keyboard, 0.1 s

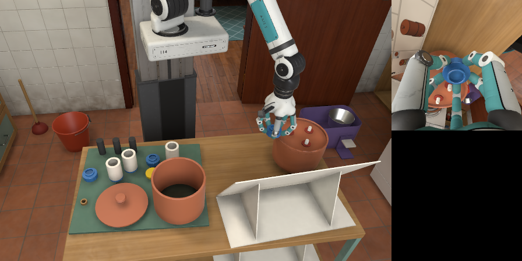R 282 741 827, 0 100 0, 21 0 98, 46, tips 0 -31 146, 29 -9 146, 18 24 147, -18 25 146, -30 -9 146. Base. Camera 922, 1 67 74, 100 -1 0

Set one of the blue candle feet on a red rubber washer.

> d16 r4 s3 q8 x15
